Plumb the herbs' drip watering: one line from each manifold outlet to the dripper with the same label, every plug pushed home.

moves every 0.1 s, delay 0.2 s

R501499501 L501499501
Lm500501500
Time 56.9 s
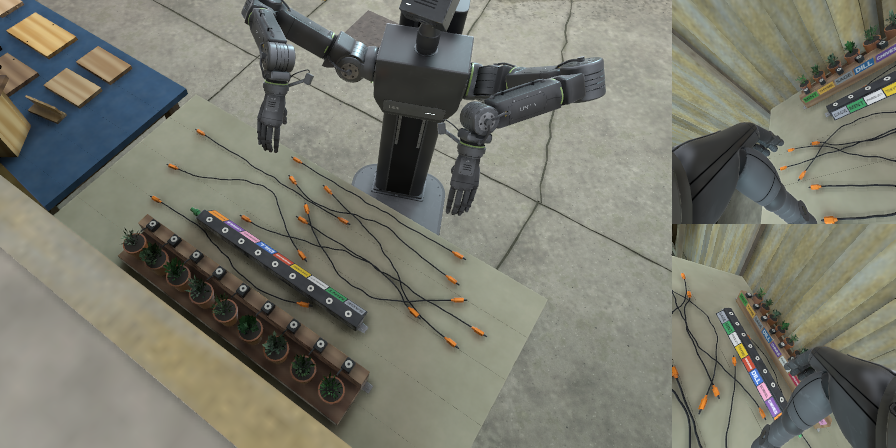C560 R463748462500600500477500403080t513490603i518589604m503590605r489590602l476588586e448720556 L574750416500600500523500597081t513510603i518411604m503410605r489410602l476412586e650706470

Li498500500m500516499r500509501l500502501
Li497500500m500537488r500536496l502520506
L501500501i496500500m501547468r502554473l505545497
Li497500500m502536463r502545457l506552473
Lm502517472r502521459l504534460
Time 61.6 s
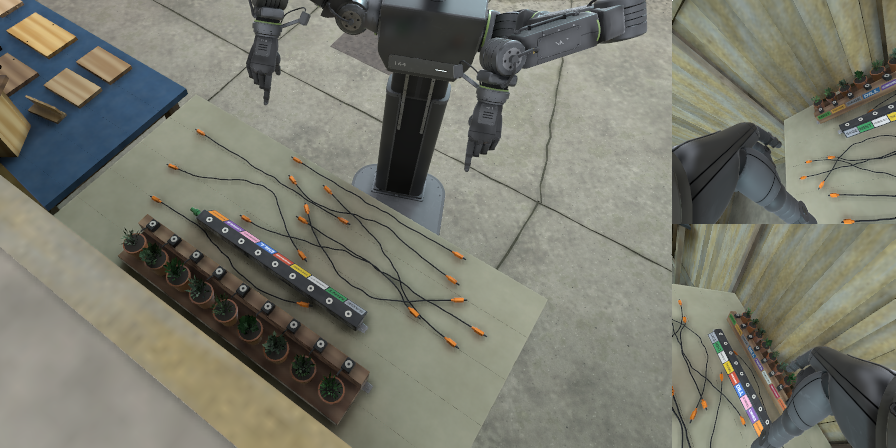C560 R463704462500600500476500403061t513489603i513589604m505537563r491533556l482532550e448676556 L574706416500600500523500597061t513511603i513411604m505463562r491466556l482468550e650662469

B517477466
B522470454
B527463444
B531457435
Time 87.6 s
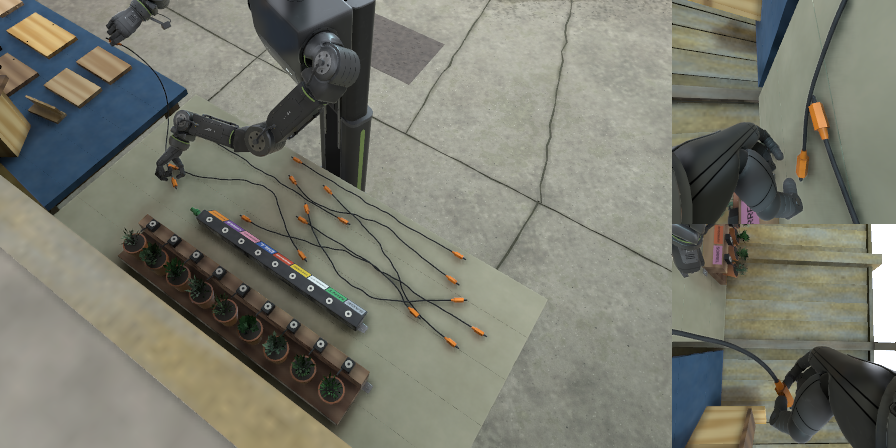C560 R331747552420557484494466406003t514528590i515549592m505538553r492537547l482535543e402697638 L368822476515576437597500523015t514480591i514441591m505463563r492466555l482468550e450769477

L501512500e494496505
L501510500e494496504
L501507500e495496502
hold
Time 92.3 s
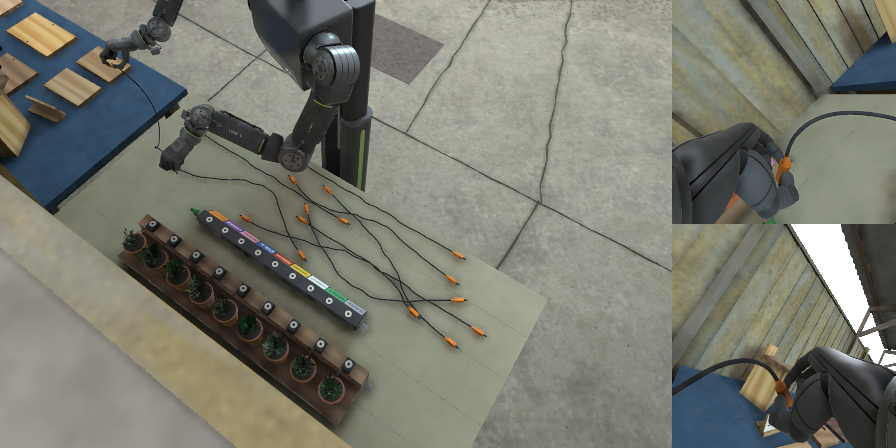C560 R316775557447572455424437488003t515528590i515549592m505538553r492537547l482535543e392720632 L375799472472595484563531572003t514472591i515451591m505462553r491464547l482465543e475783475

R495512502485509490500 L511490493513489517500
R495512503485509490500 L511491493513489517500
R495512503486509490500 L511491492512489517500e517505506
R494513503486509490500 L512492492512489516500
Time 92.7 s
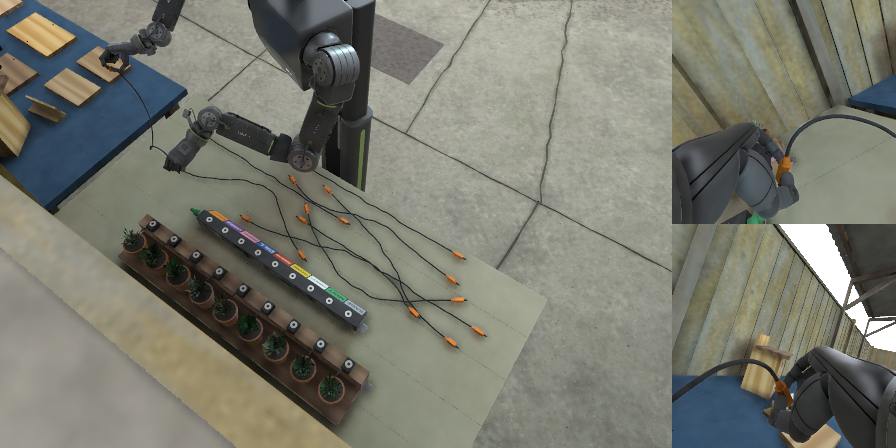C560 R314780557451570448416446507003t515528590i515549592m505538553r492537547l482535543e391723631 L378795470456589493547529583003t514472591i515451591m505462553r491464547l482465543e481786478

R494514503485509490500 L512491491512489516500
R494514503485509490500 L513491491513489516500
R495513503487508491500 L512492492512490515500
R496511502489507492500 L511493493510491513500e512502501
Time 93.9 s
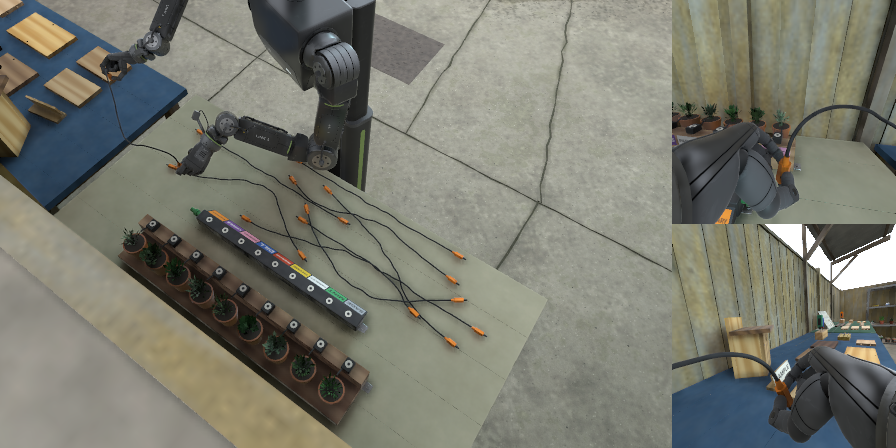C560 R309789559454561435411473537003t515528590i515549592m505538553r492537547l482535543e389729627 L384789465427569501516515598003t514472591i515451591m505462553r491464547l482465543e492788481

hold
hold
hold
hold
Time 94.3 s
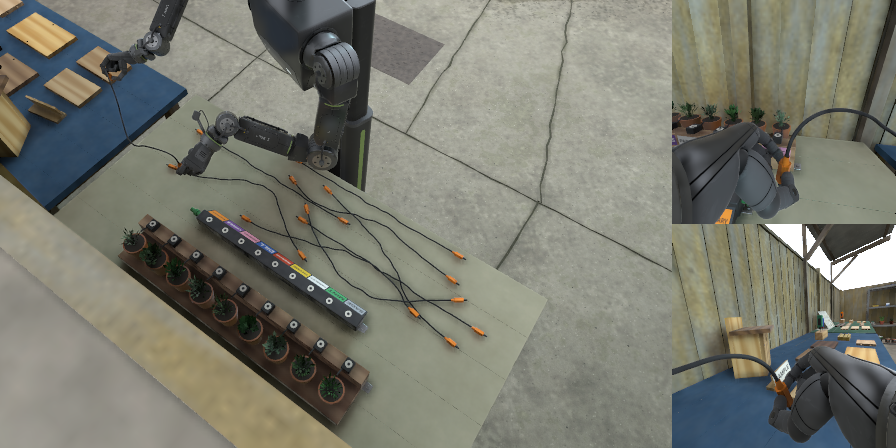C560 R310789559454561435411473537003t515528590i515549592m505538553r492537547l482535543e389729627 L384789465427569501516515598003t514472591i515451591m505462553r491464547l482465543e492788481

hold
hold
B500501506
B501502520
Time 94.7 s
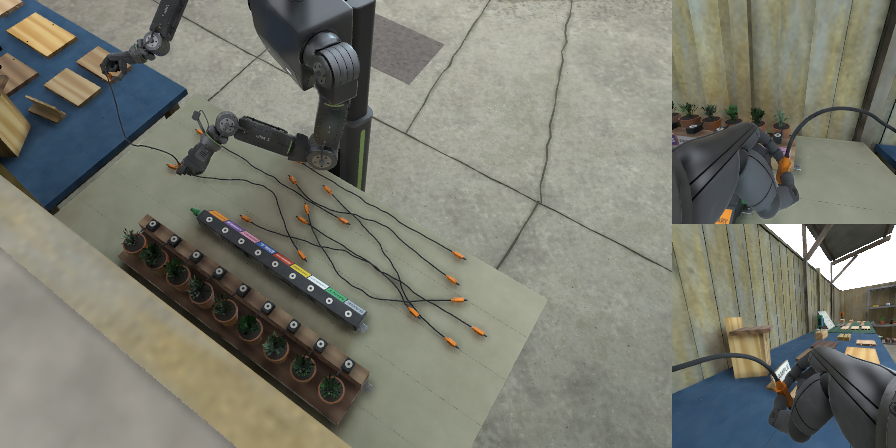C560 R310789559454561435411473537003t515528590i515549592m505538553r492537547l482535543e389729627 L384789465427569501516515598003t514472591i515451591m505462553r491464547l482465543e492788481

B502504538
B503505554
B503507564
B503507568
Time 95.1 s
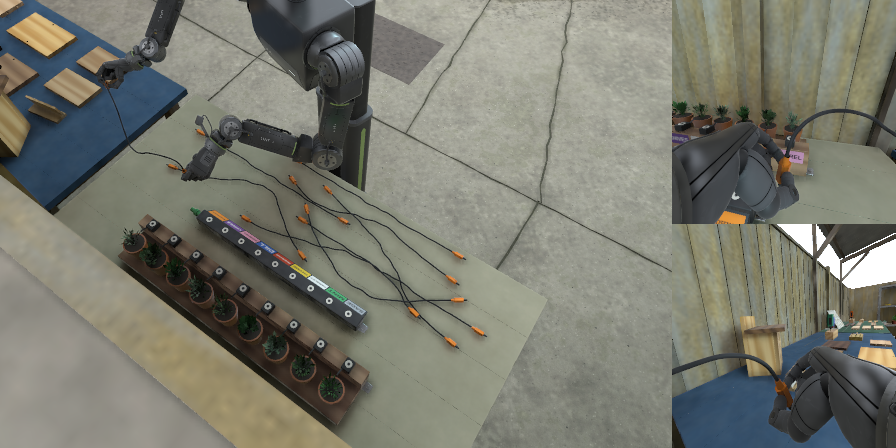C560 R309789541460561431408473528003t515528590i515549592m505538553r492537547l482535543e381729616 L392789454428569494507515599003t514472591i515451591m505462553r491464547l482465543e497788480

B503507566
B503506558
B502505545
B501503527
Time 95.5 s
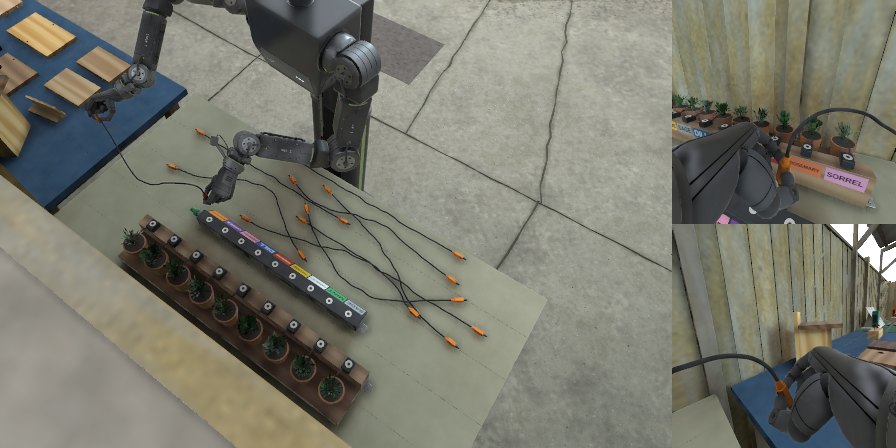C560 R313789504474561425404472511003t515528590i515549592m505538553r492537547l482535543e370729592 L411789435430569481488515598003t514472591i515451591m505462553r491464547l482465543e509788480

hold
L501499501
hold
hold
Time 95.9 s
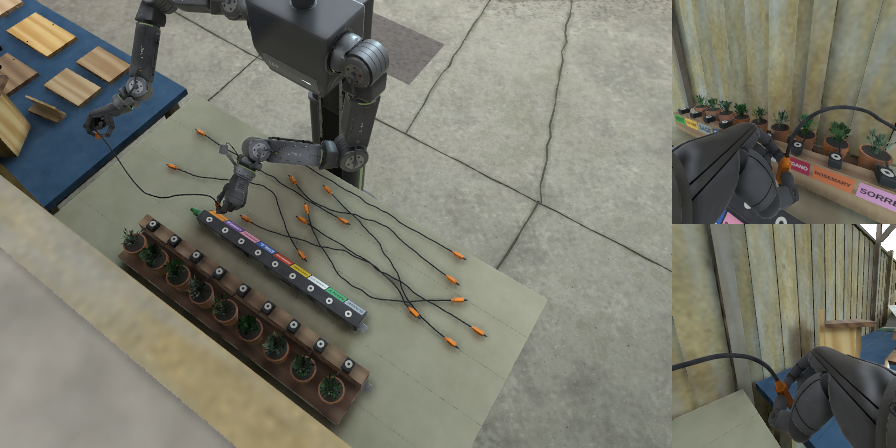C560 R315789496477561424404472506003t515528590i515549592m505538553r492537547l482535543e368729586 L416789431431569478483515597003t514472591i515451591m505462553r491464547l482465543e512788481

hold
hold
hold
hold
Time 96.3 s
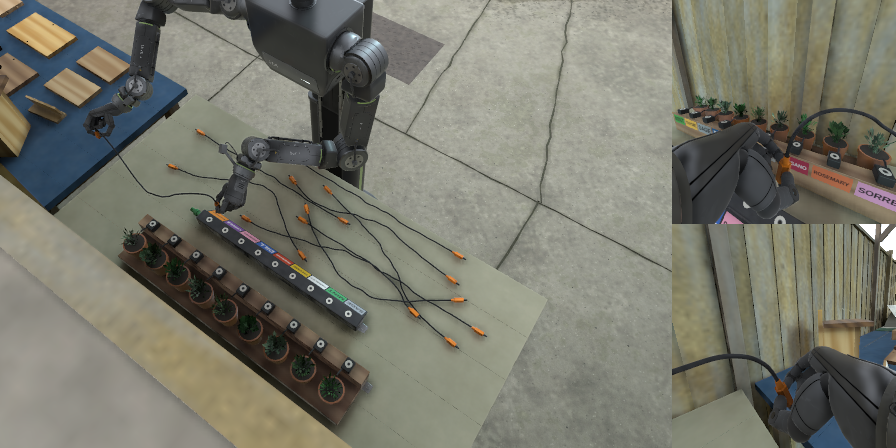C560 R315789496477561424404472506003t515528590i515549592m505538553r492537547l482535543e368729586 L416789430431569478483515597003t514472591i515451591m505462553r491464547l482465543e512788481

hold
hold
R509498491499500499500 L502500499
R518497480t501510495i502492496 L503501498500501501500t501490495i502508496
R530496466498499497500t501512494i502490495 L505502497501501502500t501488494i502509495
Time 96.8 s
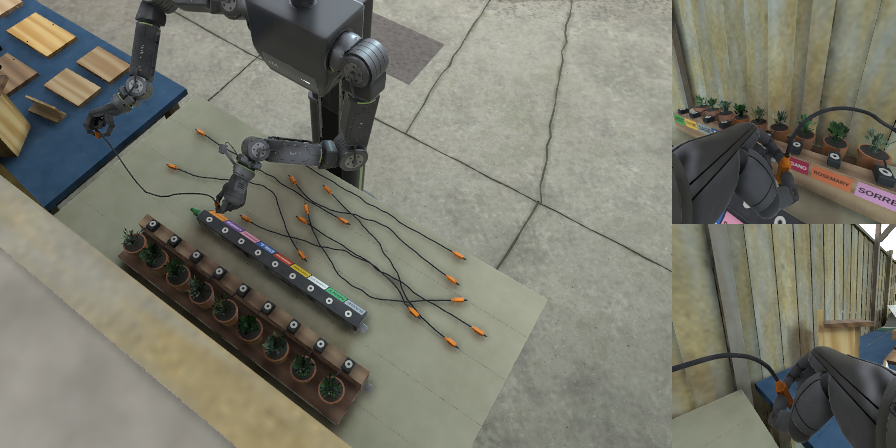C560 R315789496477561424404473506003t515528590i515549592m505538553r492537547l482535543e368729586 L416789431431569478483515597003t514472591i515451591m505462553r491464547l482465543e512788481

R537496458498498496500 L506502496501501502500i502510495
R542496452497498495500 L506502496501502502500e509500493
R544495450496498495500 L506502496501502503500e510499489
R544496449496498495500 L506503496501502503500e511499489
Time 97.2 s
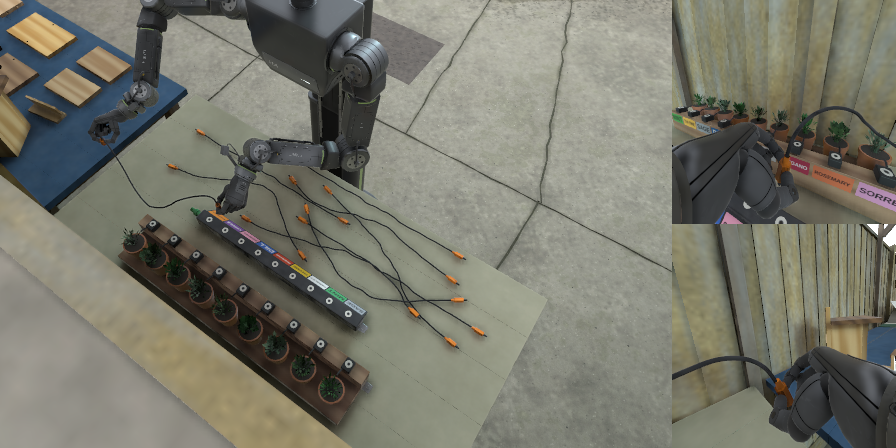C560 R324788484481560422403476506002t515529590i516549592m505538553r492537547l482535543e367734581 L417790430430568479484514598002t514472590i517451591m505462553r491464547l482465543e514788480

R544496450496497494500 L506503496501502503500
R544496450496497494500e500523463 L506503496501502503500
R544497450495497494500e502523461 L506503496501502503500
R543497450495498494500e504523458 L506503496501502503500
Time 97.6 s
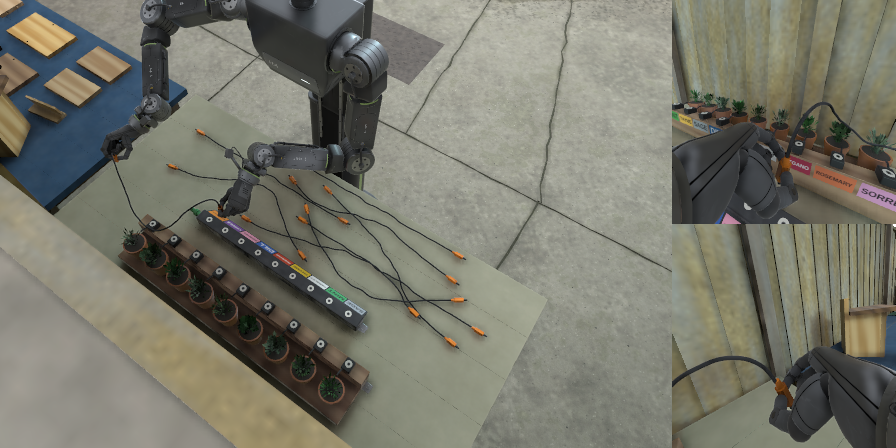C560 R339787467486558419402483505002t515529590i515549592m505538553r492537547l482535543e367743570 L418791428427566482486512598002t514472590i517451591m505462553r491464547l482465543e518788477

R543498450495498494500e508524456 L506503496502502503500
R543499450496498494500e511524455 L506503496502502503500
R544499450496498494500e513522453 L506503496501502502500
R544500450496498495500e516521452 L506503496501502502500
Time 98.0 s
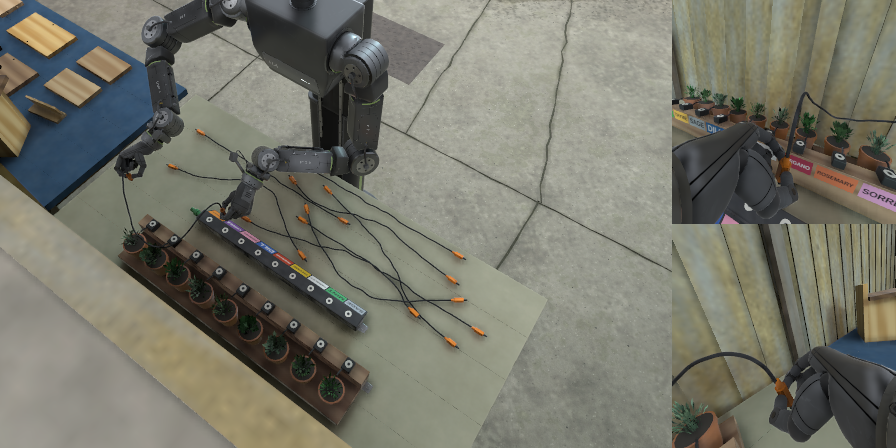C560 R353787450492554416401490503002t515529590i515549592m505538553r492537547l482535543e369751555 L420792427424564484488510599002t514472590i517451591m505462553r491464547l482465543e521788476

R544501450496498495500e519519451 L505503496501502502500t503488494
R544502449497498496500 L505503495501502503500
R543504451498498496500t502514493i503487493e531523453 L504503495
R539506455t502516491i503485491 L503503496
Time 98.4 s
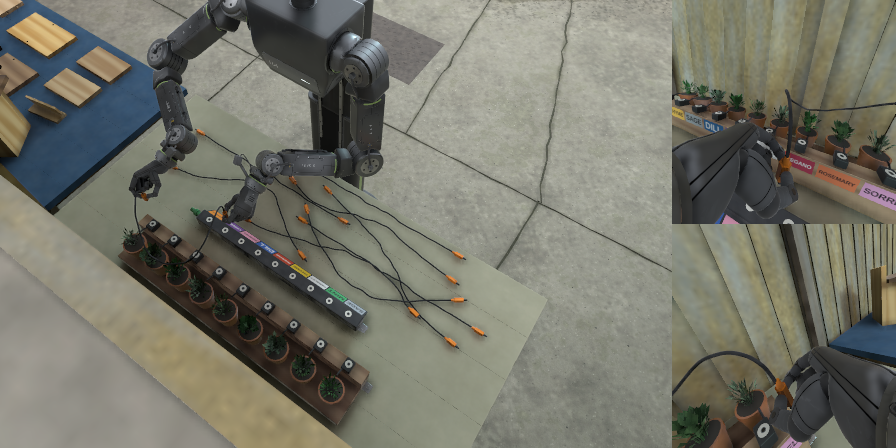C560 R368787432497550414400497501002t515529590i515549592m505538553r492537547l482535543e375758539 L421794425423562487490509599002t514472590i517451591m505462553r491464547l482465543e524787475

R533508462t503518489i504483489 L502503497
R526510470499500500500t503520487i504482487 L501502498
R519511478t503522485i505480485 L499501499
R512511486t503522485i505479484
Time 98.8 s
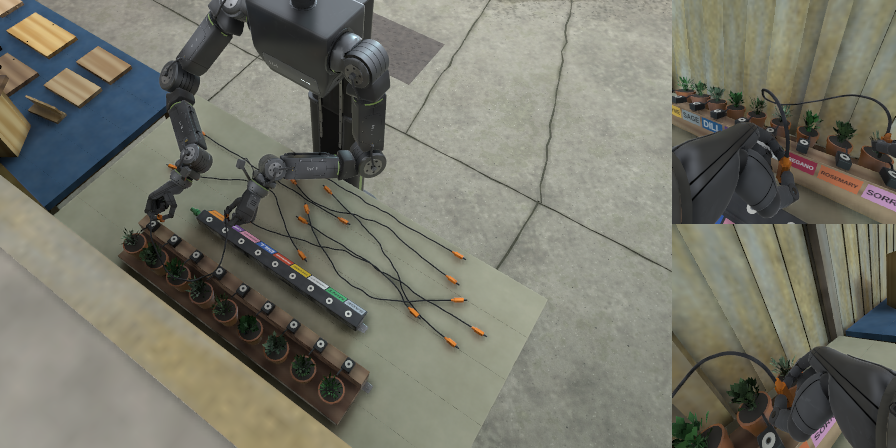C560 R380790417500549413400499500001t515529590i515549592m505538553r492537547l482535543e385764525 L422795424421561488491508599002t515472590i517451591m505462553r491464547l482465543e525787474

R507509492t502520487i504480486
Rt502516491i504484490m500500499l500500499
Rt501511494i502488493r499500499
Rt501510495i502489494
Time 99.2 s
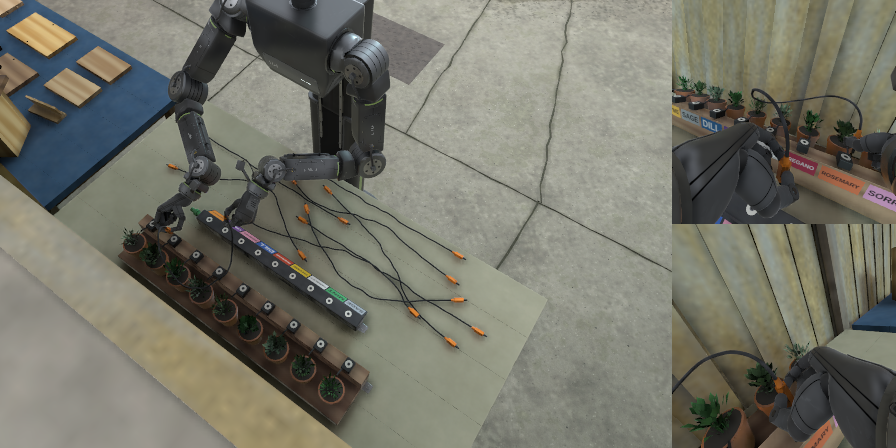C560 R384793411500549413400499500001t515530590i515549592m505538553r492537547l482535543e389765521 L421795423422561488491508599002t515472590i517451591m505462553r491464547l482465543e525787474

hold
Rr500500501
hold
hold
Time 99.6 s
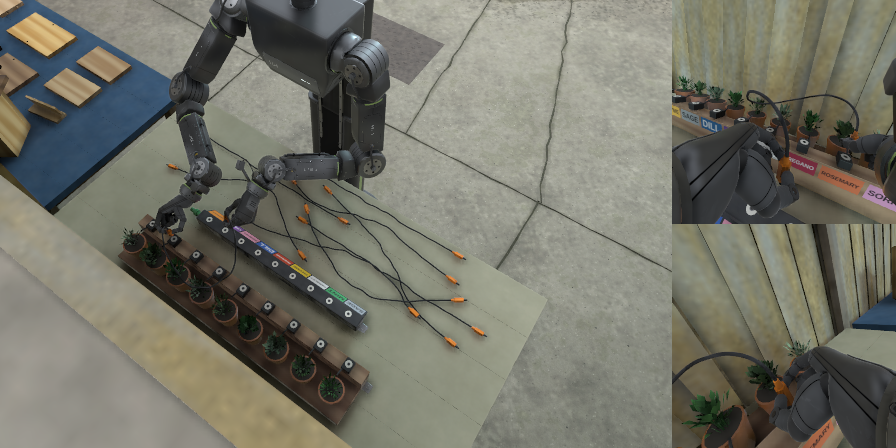C560 R385794411500549413400499500002t515529590i515549592m505538552r491536546l481535542e389765521 L421795423422561488491508599002t515472590i517451591m505462553r491464547l482465543e525787474

hold
R500500502 L500500501
R499500502
hold
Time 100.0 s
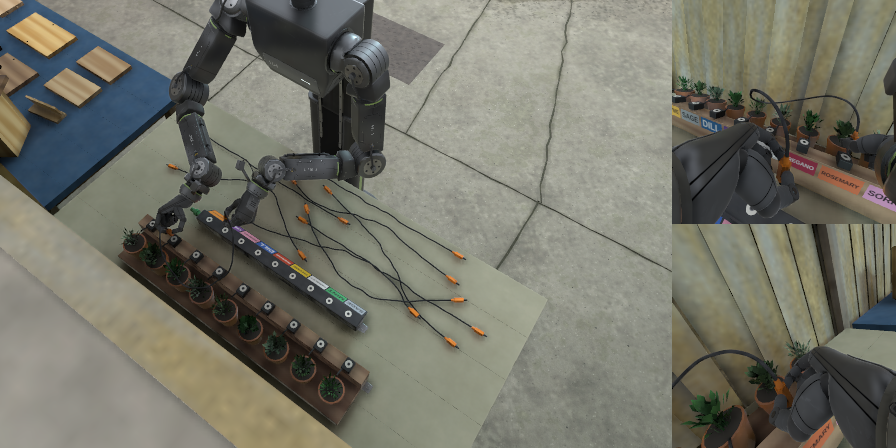C560 R384794411500549413400499500002t515529590i515549592m505538552r491536547l481535542e389765521 L421795423422561488491508599002t515472590i517451591m505462553r491464547l482465543e525787474

R500499501 L500499501
hold
hold
R501500500497500501500
R501502499493500503500
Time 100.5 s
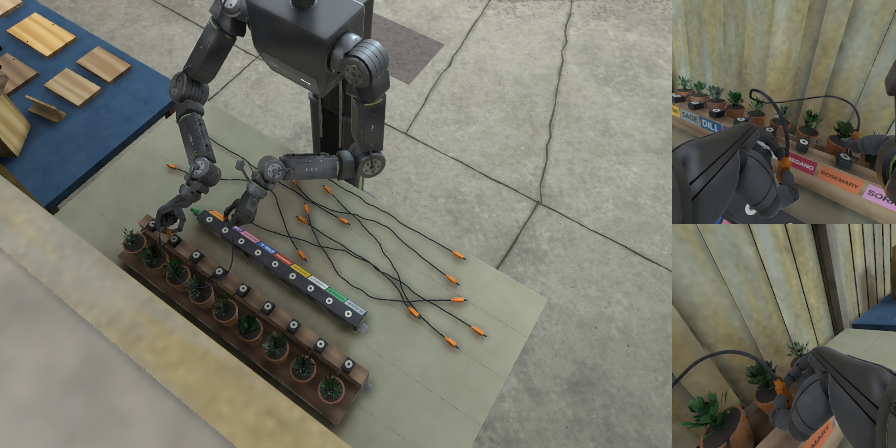C560 R384794411500549413400499500002t515529590i515549592m505538552r491536547l481535542e389765522 L421795423422561488491508599002t515472590i517451591m505462553r491464547l482465543e524787474

R501504499491500504500e511510502
R501505499490500504500e513513503
R502504500492500503500e513512503
R502504500494500502500e512510503
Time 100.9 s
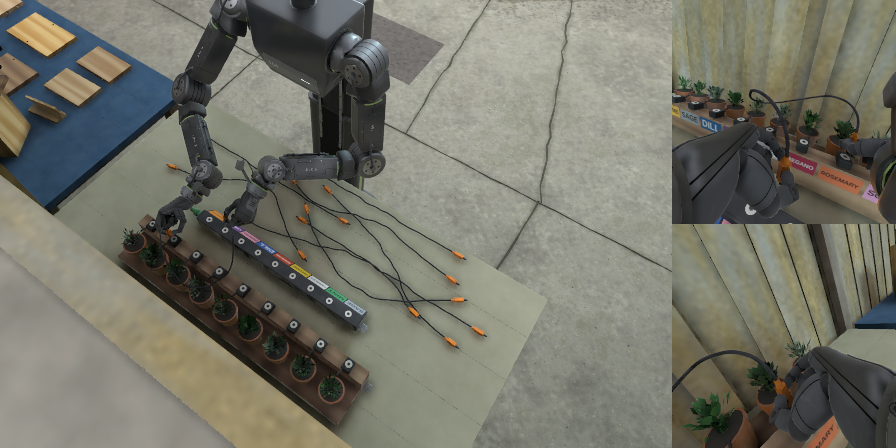C560 R384795411498541409400496500002t515529590i515549592m505538552r491536547l481535542e392768522 L421795423422561488491508599002t515472590i517451591m505462553r491464547l482465543e524787474

R501504501e510508502
R501506501e510507501
R500505501e509506501
R500505500e509506500
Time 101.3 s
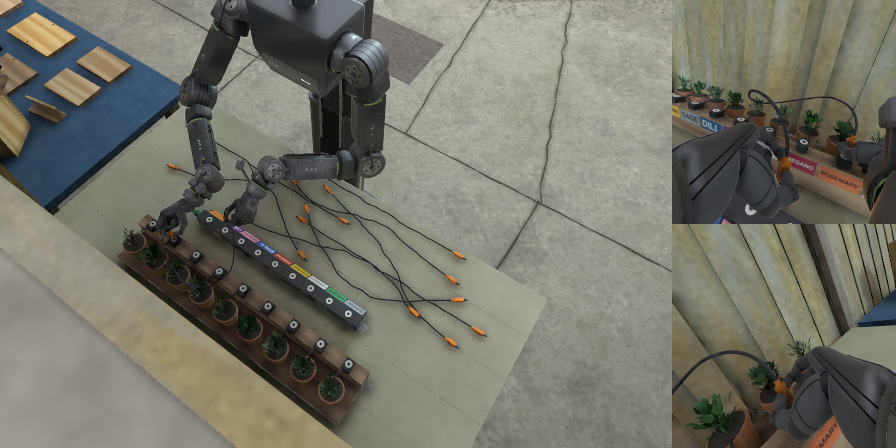C560 R384796410498536407400494500002t515529590i515549592m505538552r491536547l481535542e396771523 L421795423422561488491508599002t515472590i517451591m505462553r491464547l482465543e524787474

R500505500e509506500
R500506500t501513493i503487492m500500501l501500501e509505499
Rt500515492i503485491 Lt503488494
Rt501517490i504483489
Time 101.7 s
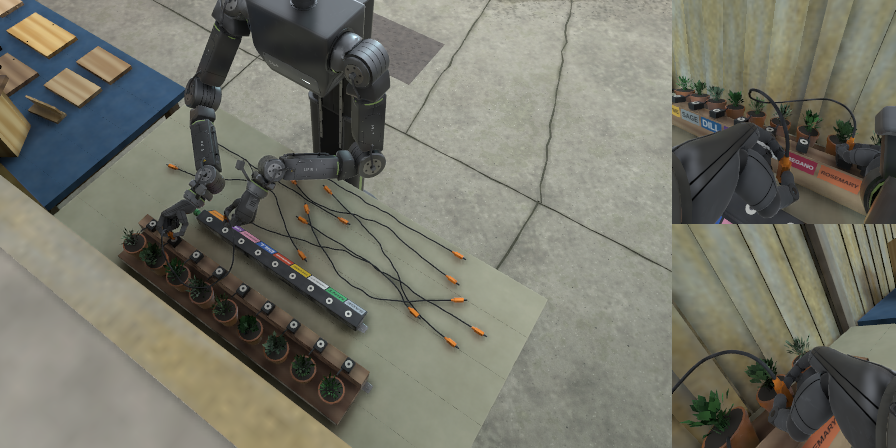C560 R384798410498536407400494500002t516529590i515549592m505538552r491536547l481535542e398773524 L421795424422561488491508599002t515472590i517451591m505462553r491464547l482465543e524787474

Rt501519489i504482487
Rt502521487i505480485
Rt502522486i505479484
L500499501
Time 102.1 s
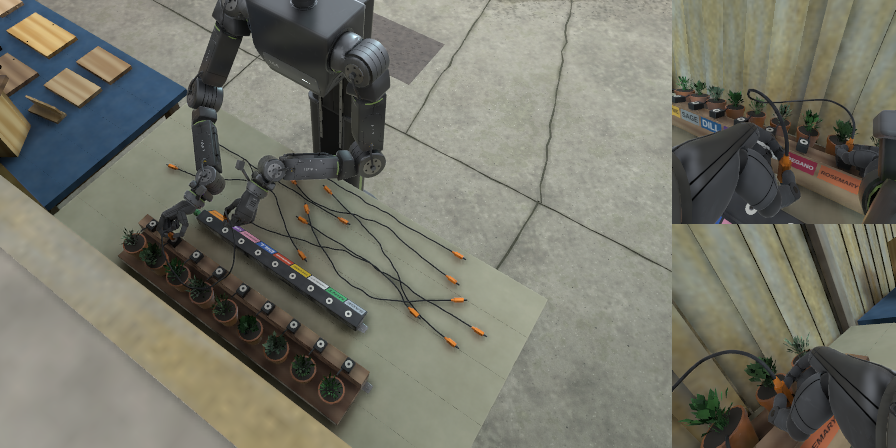C560 R384798410498536407400494500001t516529590i515549591m505538553r491536547l482535543e399773524 L421795424422561488491508599002t516472591i517451591m505462553r491464547l482465543e524787474

R501502501501500500500
R501502502502500501500e503503500
R501504502503500502500e506504501
R501506502504500503500e508505501
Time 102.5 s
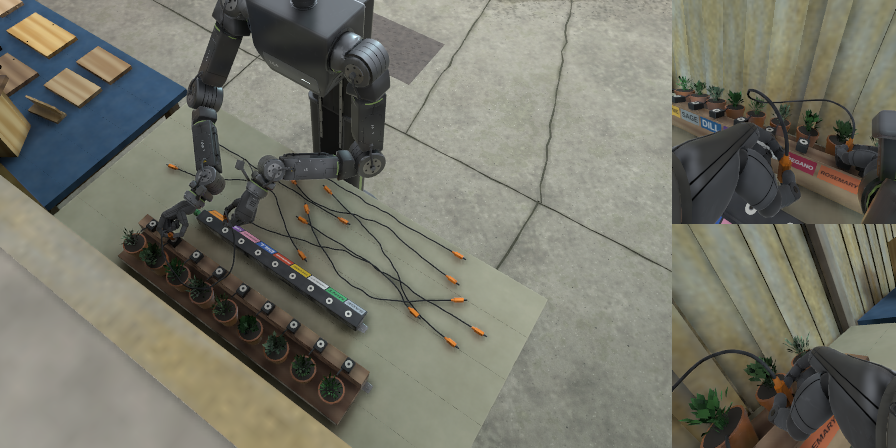C560 R384798410498537407400494500001t516530590i515549592m505538553r491536547l482535543e399774524 L421795424422561488491508599002t516472591i517451591m505462553r491464547l482465543e524787474

R502508502503500504500e508504500
R502510502503500505500
R502511502502500505500
R501511501502500505500
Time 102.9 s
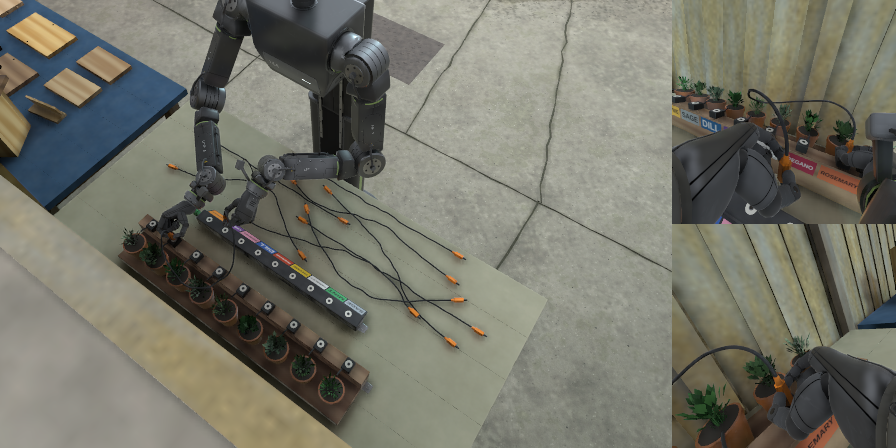C560 R384800411496540409401489500001t518530589i515549592m505538553r491536547l482535543e401775524 L421795424422561488491508599002t516472591i517451591m505462553r491464547l482465543e524787474

R501511501502501505500
R501512501502501504500
hold
R500511501501500501500
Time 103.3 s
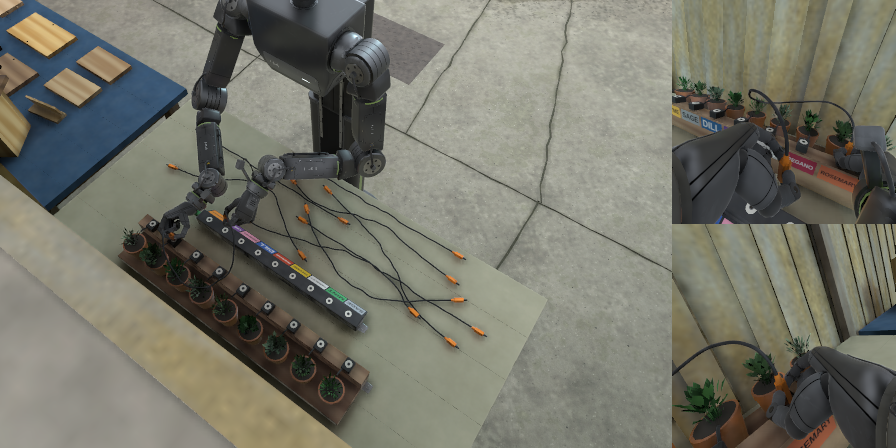C560 R385801411493541409401483500000t519531589i516549592m505538553r491536547l482535543e402775523 L421795424421561488491508599002t516472591i517451591m505462553r491464547l482465543e524787474

hold
hold
hold
R500507501
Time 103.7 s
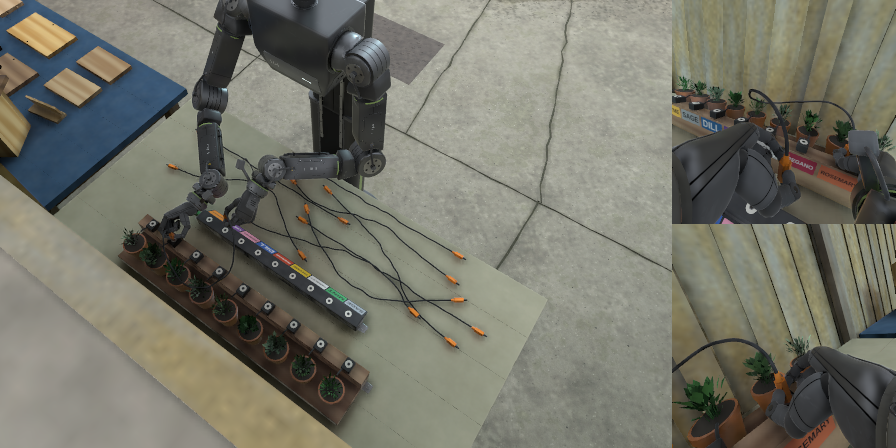C560 R385801411493541409402481500000t520531589i516550592m505538553r491536547l482535543e402775523 L421795424421561488491508599002t516472591i517451591m505462553r491464547l482465543e524787474

R500503501t499515491i503482489
R501501501t499505497i501493497
R501499501t500499500i500500501
R501499501t500499500i500501500
Rt500498500i500501500
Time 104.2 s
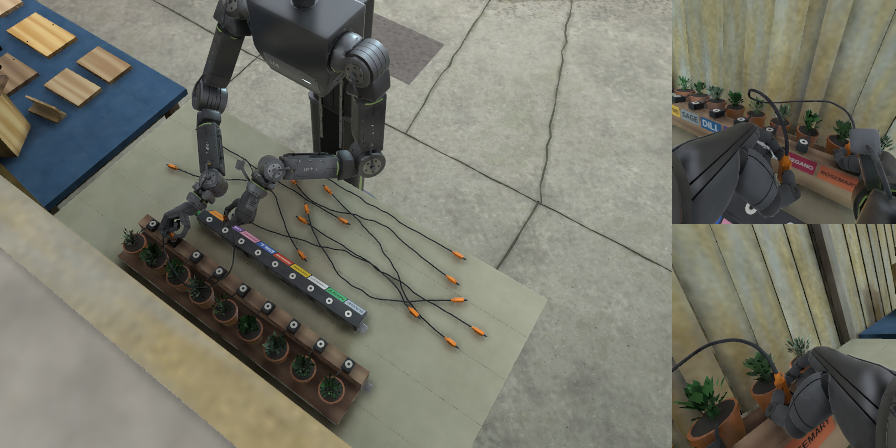C560 R385801411493542410402482500001t520530589i516550592m505538553r491536547l482535543e402775523 L421795424422561488491508599002t516472591i517451591m505462553r491464547l482465543e524787474

R501498501t500498500i500502499
R501497502t499494501i499505499m500500501r500499501l500499501
R501492504t496490502i498508499m500499505r500500503
R501487507t496496501i499503499m500499506r500498505l500498504
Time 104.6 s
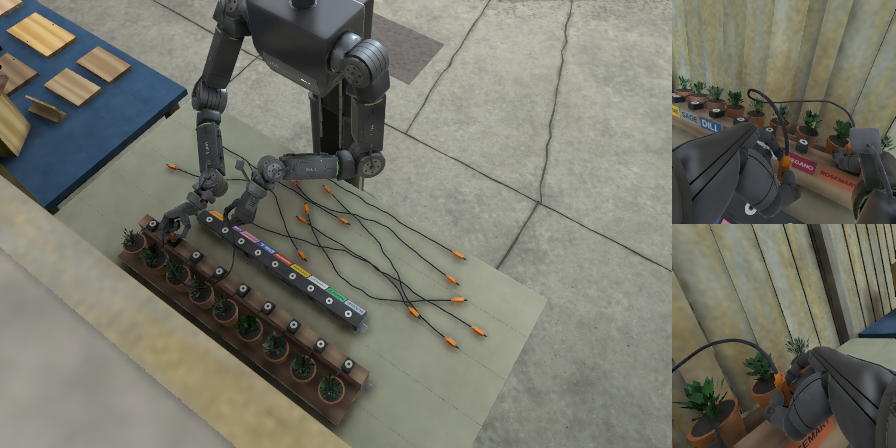C560 R385801411493542410402482500006t520527589i515554592m505538553r491536547l482535543e402775524 L421795423422561488491508599002t516472591i517451591m505462553r491464547l482465543e524787474

R501477509t496494501i499505500m500499506r500500503l500499503
R500468510t496491501i499508500m500500505r500498505 L500500501
R496458510t497487502i499514502l500500501e483494509 L496502504
R490452512t498484508i499516509l501500501e478490509 L491504508
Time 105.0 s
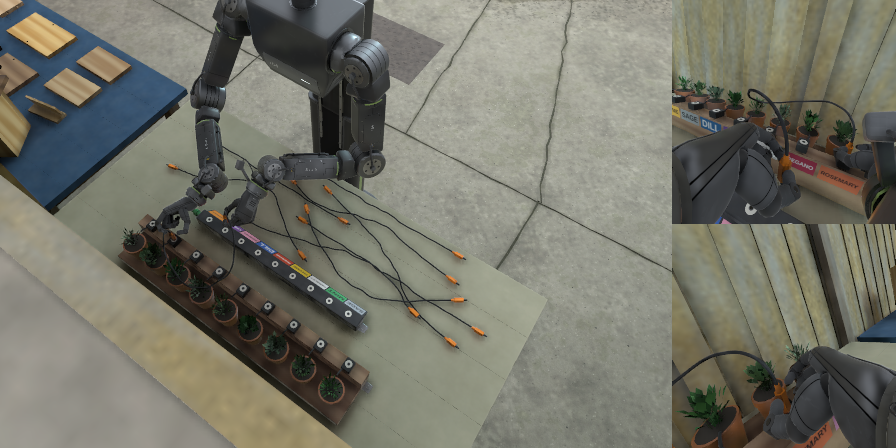C560 R385794413493542410402482500017t515519591i514561591m505536560r491535552l481533546e400775527 L421795424422561488491508599002t516472591i517451591m505462553r491464547l482465543e524787474

R481456516t499485512i499517514m500500501e474489514 L479510516e485500495
R473464522t500484511i500512511r500500501l500500501e474489519 L469516523e479498488
R467474525l500500501e474489524 L462522527500501500500e472498493
R465481527t499494502i500502500l500500501e475488527 L461525528t501487492i500511494e468499505
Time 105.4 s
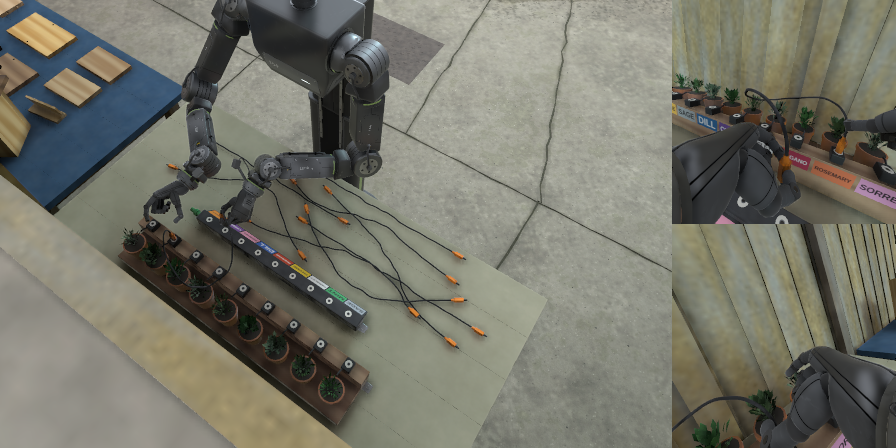C560 R380780418493542410402482500048t513499603i512583605m505537562r491534555l482533547e392772531 L415798428422561488491508599002t516472591i517451591m505462553r491464547l482465543e520787473

R467487525l500500501 L468526525t501484491i501513493e471500512
R472490522l500500501 L477523519t502482489i502515491
R479493517i500501500l500500501 L488518511501500500500t502480488i504517490
R486495512 L495512505t502482488i504516490
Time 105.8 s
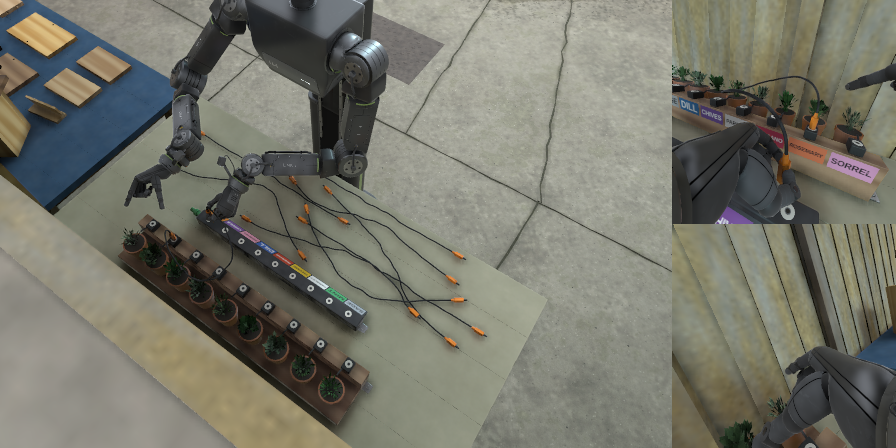C560 R368774427493542410402482500055t512493604i512585605m505537562r491534556l482533549e384768540 L403807436421561488492508599002t517471590i515451591m505462553r491464547l482465543e511787476

R492497507l501500501 L499507502t500486492i502512493m500500499r500500499l500499499
R497499503 Lt500489494i502510495
hold
Li499511494
